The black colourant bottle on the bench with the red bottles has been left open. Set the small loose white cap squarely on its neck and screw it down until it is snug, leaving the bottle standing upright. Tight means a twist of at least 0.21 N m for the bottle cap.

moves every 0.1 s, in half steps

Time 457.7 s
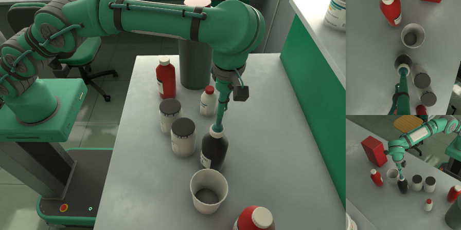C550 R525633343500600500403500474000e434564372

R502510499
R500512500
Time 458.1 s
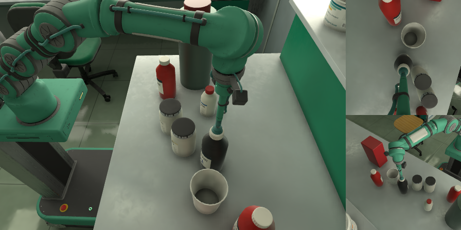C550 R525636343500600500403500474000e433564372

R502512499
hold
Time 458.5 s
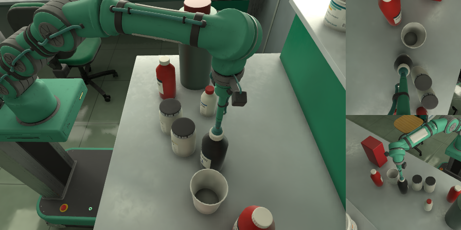C550 R525636343500600500403500474000e433564372

R502510499500524500500
R502516499498544501500
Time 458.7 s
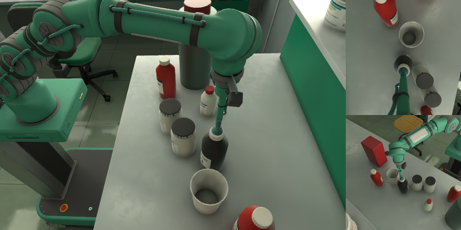C550 R525636343501600500401501486000e433564372

R502522499498552501500
R502526499501554502500
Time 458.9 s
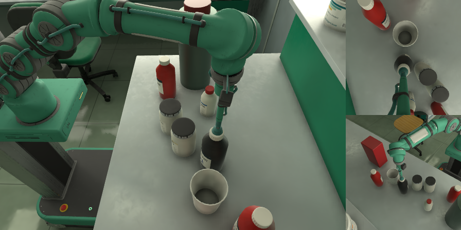C550 R525637343501600499400501501000e433564372

R502532499501556502500
R502538499501556502500
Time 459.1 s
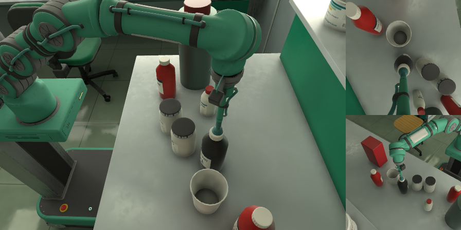C550 R525637343501600499404501527000e433564372

R502542499501556502500
R502546499501556502500
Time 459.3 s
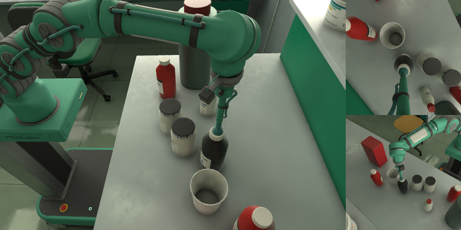C550 R525637343501600500409501542000e433564372

R502548499499556503500
R501546497502556504500
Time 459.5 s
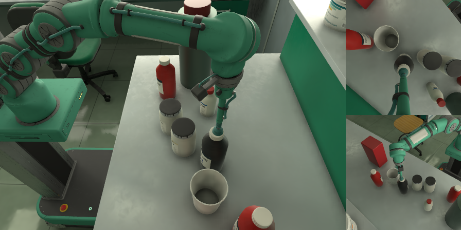C550 R525638343501600499423502564000e433564372

R501546497502556504500
R501546497501556502500
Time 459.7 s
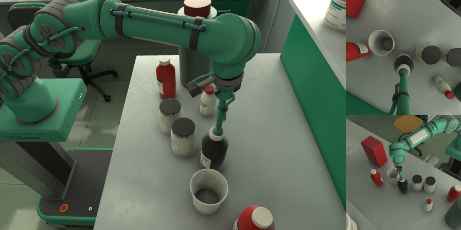C550 R525639343501600499439501579000e434565372

R501548497501554502500
R501548497502554504500
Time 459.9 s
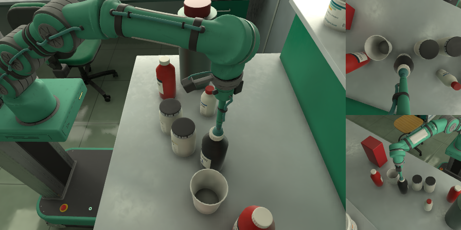C550 R525639343502600499456501590000e433565372

R501548497502556504500
R501548497502556504500
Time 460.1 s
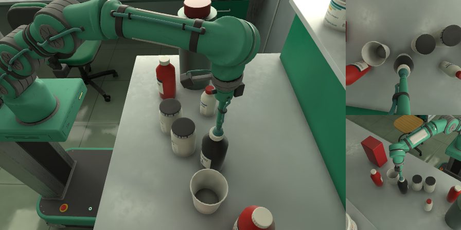C550 R526639343502600499471501596000e434565371

R499548498502556504500
R499548498500556504500
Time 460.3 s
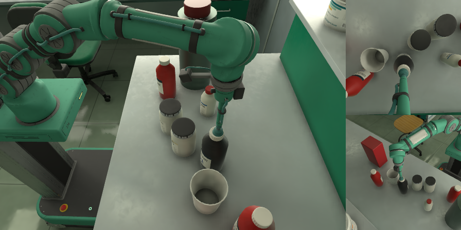C550 R525640342502600499497501600000e434565371

R499548498500556504500
R499550498502556504500
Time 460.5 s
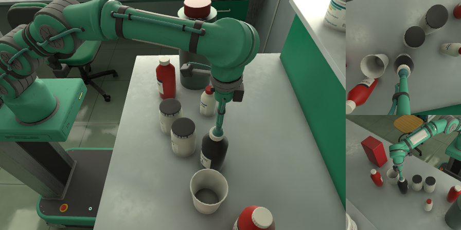C550 R525640342502600499518501598000e434565372

R499548498502556504500
R499548498502556504500
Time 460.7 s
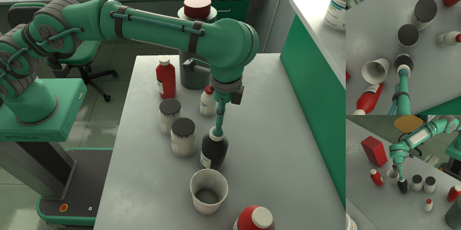C550 R525640342502600499538500592000e433565371

R499550498502554504500
R497552499502554504500
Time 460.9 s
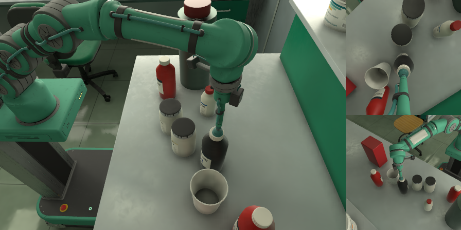C550 R525641342502600499556500583000e433565372

R499552498502556504500
R499552498503556505500
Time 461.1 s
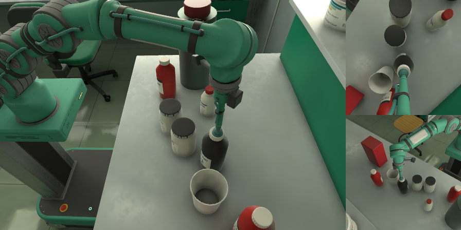C550 R525641342502600498572500569000e433565372

R497554499503556505500
R498554501504556503500
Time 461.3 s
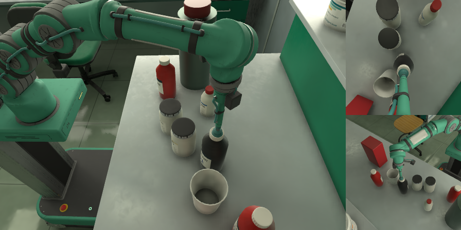C550 R525641342501600498582500557000e433565372

R498554501504556503500
R498552501502556504500
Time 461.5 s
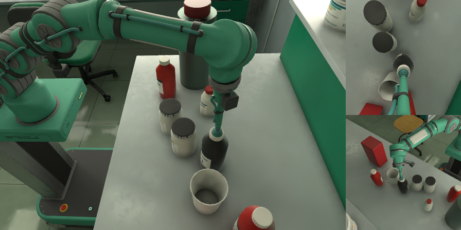C550 R525641342502600499594499533000e433565372

R498554501503556505500
R498552501503556505500
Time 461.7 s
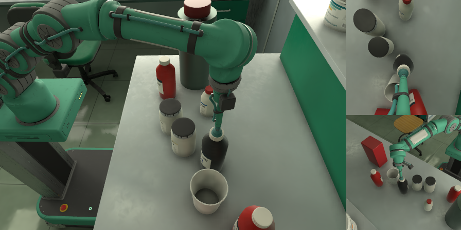C550 R525641342502600499599499513000e433565372

R498552501502556504500
R498552501504554503500
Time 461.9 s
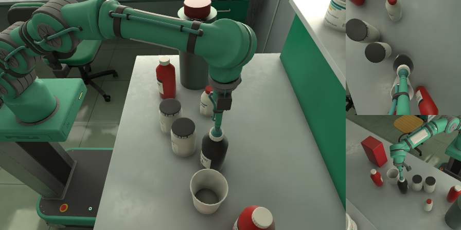C550 R524641342502600498600498492000e433565372

R498552501504554503500
R498554501502556504500
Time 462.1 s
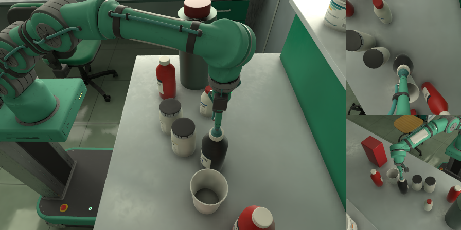C550 R524641342502600498596498472000e432565372

R498554501504556504500
R498554501504556504500
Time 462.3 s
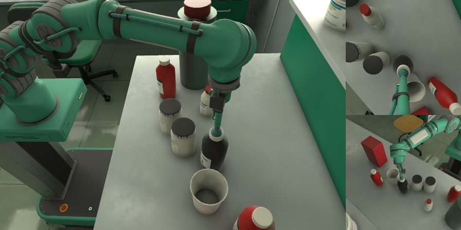C550 R524641342502600499588498452000e433565372

R498554501502556504500
R498554501504556503500
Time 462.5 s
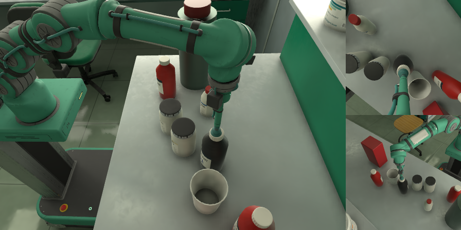C550 R524641342502600498576498435000e432565372

R501554502504554503500
R500554500502550504500
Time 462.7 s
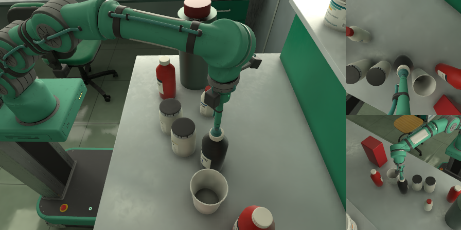C550 R524641342502600499562498421000e432565372

R500554500502548504500
R500554500502546504500
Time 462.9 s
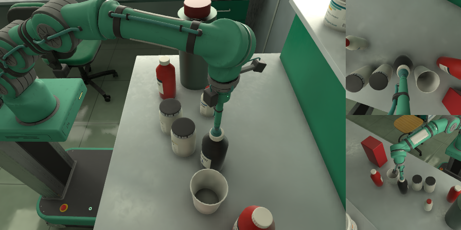C550 R524641343502600498551498414000e432565372

R498554501502546504500
R498554501504546503500
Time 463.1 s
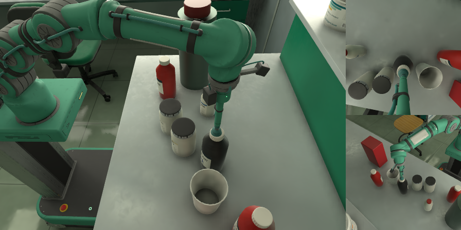C550 R524641343502600498532498405000e432565372

R498554501504546503500
R498554501502540504500
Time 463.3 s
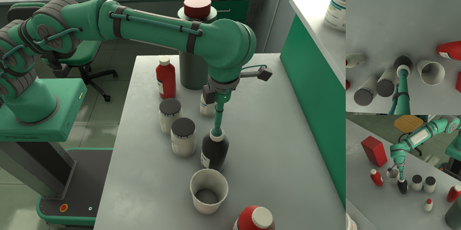C550 R525641343502600499516498401000e432565372

R496556502502530504500
R496556502502518504500
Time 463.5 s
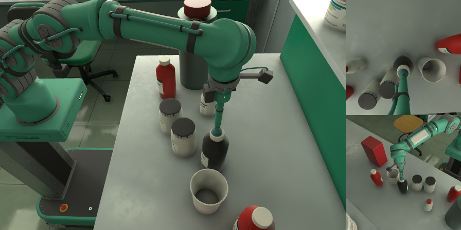C550 R525641343502600498508498400000e432565372

hold
hold
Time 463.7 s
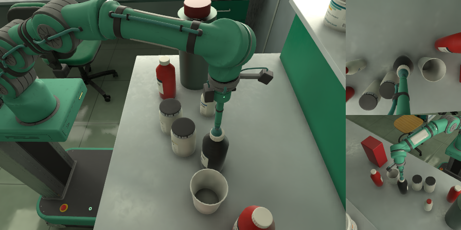C550 R525641343502600498507498400000e432565372

R496552502504502504530
R496548502
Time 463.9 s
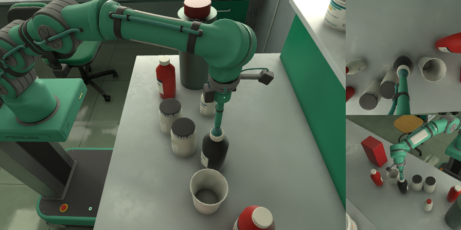C550 R525641343502600499507499400000e432566372

R496536500
R496522500
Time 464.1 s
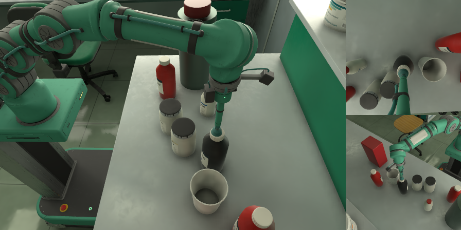C550 R525641343501600500507500400040e432566372

R496502500
R496484500
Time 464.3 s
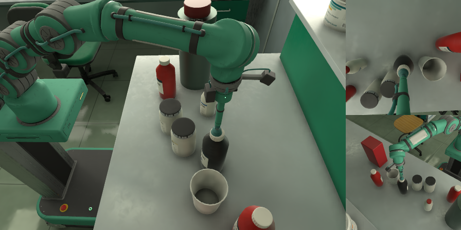C550 R524640343500600500506500400040e432566372

R496466500
R494460501
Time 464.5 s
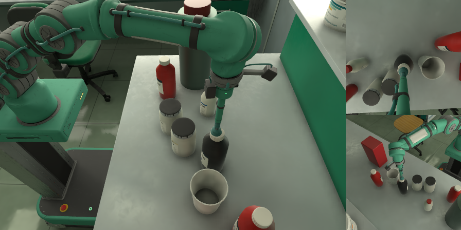C550 R524636343500600500506500400040e432565372

R489470501498500492500
R485482501499500485500
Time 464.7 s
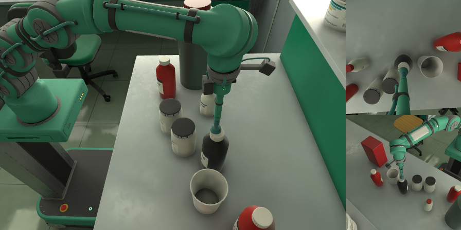C550 R523634343504600500506499400040e430562372

R480488501500500482500e438434511
R481494498499500480500
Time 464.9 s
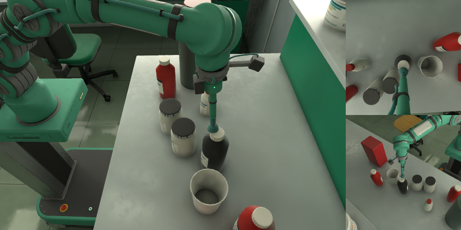C550 R521633343511599499506499400040e423554374

R482494500499500476500
R480494501501500470500
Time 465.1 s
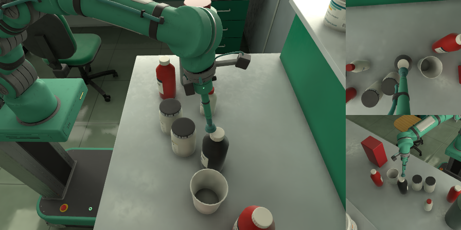C550 R519632343521598499506498400040e415548375

R479498502499500467500
R478502500499500467500
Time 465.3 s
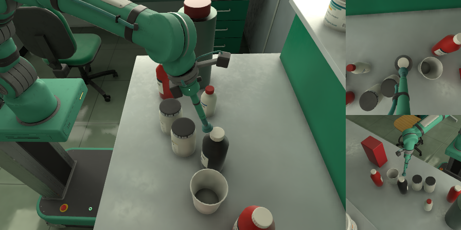C550 R517632343533594499505497400040e406542377

R479504499499500467500
R481506498499500467500
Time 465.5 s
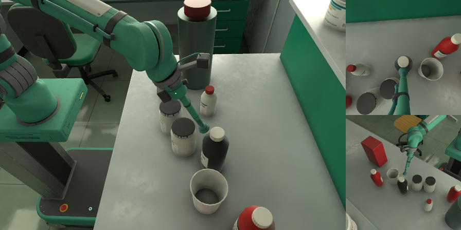C550 R515633343545589498505496400040e397538379

R482508500500500469500
R485510501500500469500
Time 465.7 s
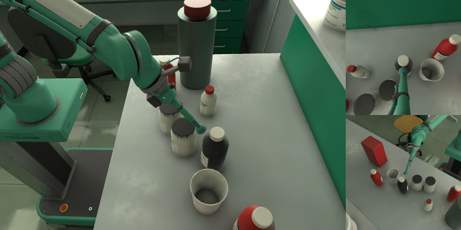C550 R513634344555583498504495400040e390537381

R488512499500500473500
R490510498500500478500
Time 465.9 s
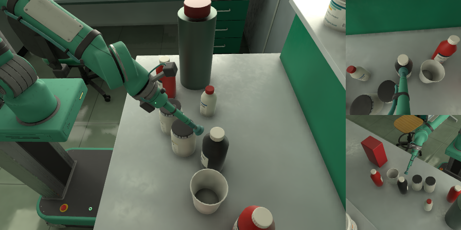C550 R512636343563578498504494400040e385537382

R493510499498500479500
R495510498498500479500
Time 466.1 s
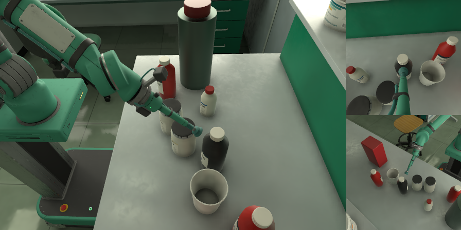C550 R511637343569572497503493400040e381538383

R497512499501500479500e480518505
R500512500501500479500
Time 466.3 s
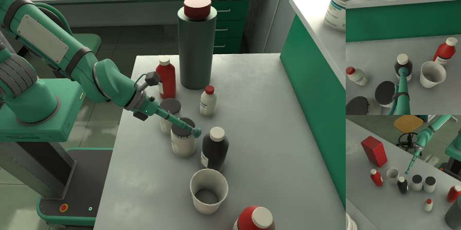C550 R511638343573568497503493400040e379540384

R502514499499500480500
R502512499499500485500
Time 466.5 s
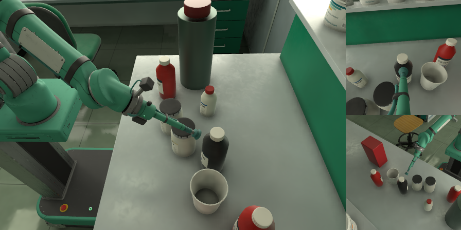C550 R511640343578563497502493400040e377545384

R503508501500500491500
hold
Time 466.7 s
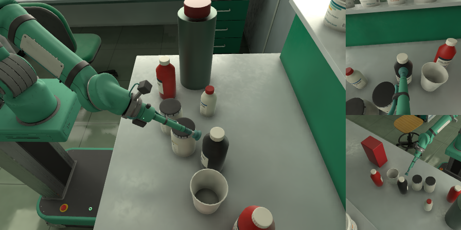C550 R511641343580560497502492400040e376548385

hold
hold
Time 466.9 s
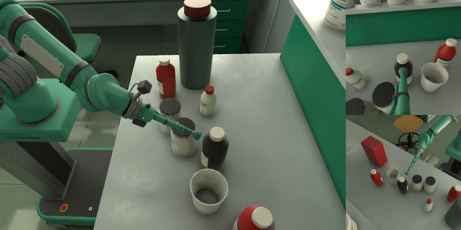C550 R511641343580560497502492400040e376548385

R516512501500500500460
R530524503
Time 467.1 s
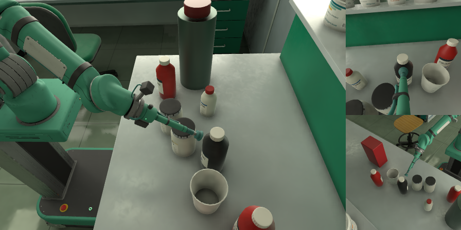C550 R513642343580559497502492400040e377549384

R530526503
R521516501
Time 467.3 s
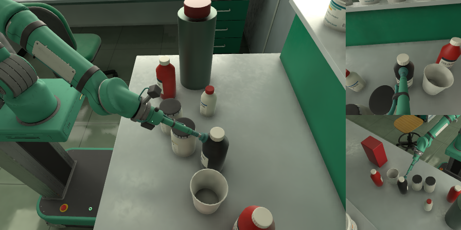C550 R517645343580560497502492400000e380551383

R513512500
R511510499
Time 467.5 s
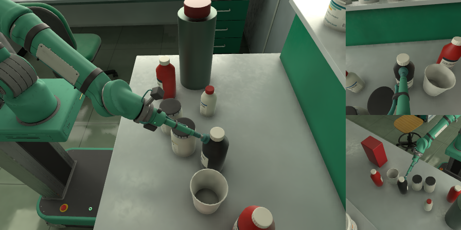C550 R518647343580560497502492400000e382552383

R506504499
hold
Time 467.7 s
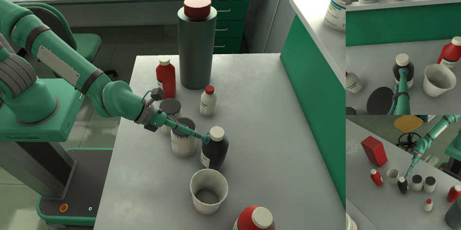C550 R518647343580559497502492400000e383553382

hold
hold
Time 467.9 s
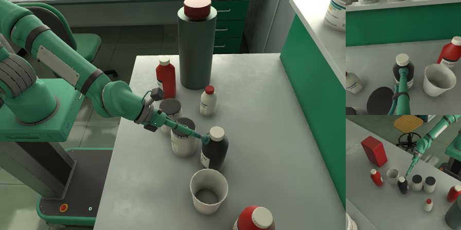C550 R518647343580559497502493400000e383553382

hold
hold
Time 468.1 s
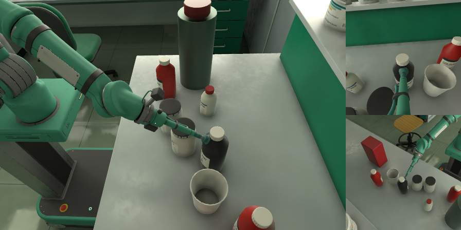C550 R518647343580559497502493400000e383553382

R504502500
R506502499
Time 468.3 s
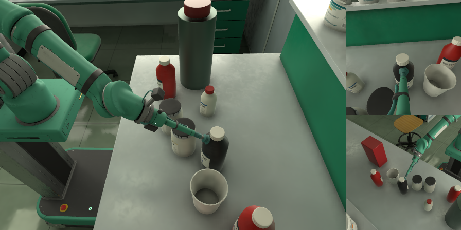C550 R518647343580559497502492400000e383553382

hold
hold
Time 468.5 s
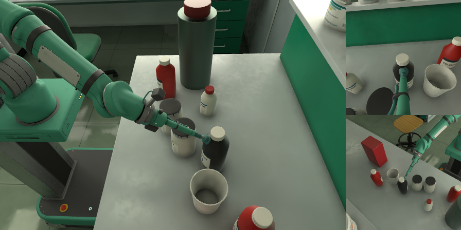C550 R519647343581559497502493400000e383553382

R503502501
hold
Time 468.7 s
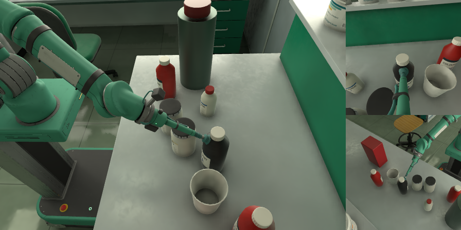C550 R519647343581559497502492400000e383553382

R508500494
R515500486
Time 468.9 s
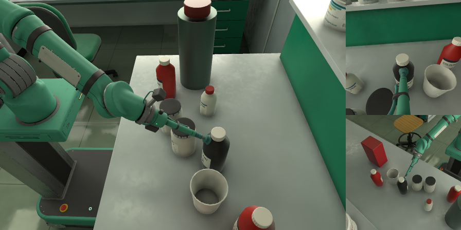C550 R520647342580559497502493400000e384553382

R529498474
R540498468
